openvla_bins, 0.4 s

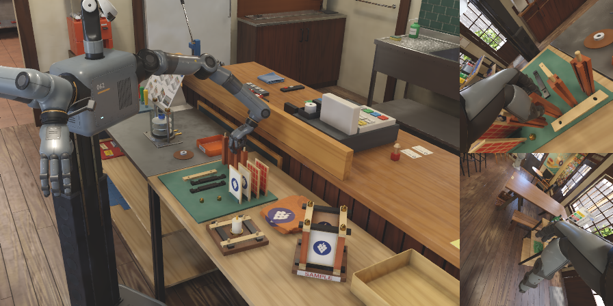R -406 64 1187, -2 90 44, 17 44 -88, 96, tips 17 -13 122, 29 106 123, 6 107 125, -18 107 121. L 37 -16 2292, -2 89 45, 90 -19 40, 18, tips 17 -29 123, 25 -64 125, 6 -63 124, -13 -40 61. Base. Camera 1149, 2 -89 -45

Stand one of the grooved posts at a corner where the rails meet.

128 128 128 128 128 128 255 128 128 128 128 128 128 128 128 128 128 128 128 128 125 126 128 128 128 9 128 132 130 128 126 129 128 125 129 128 127 126 128 128 128
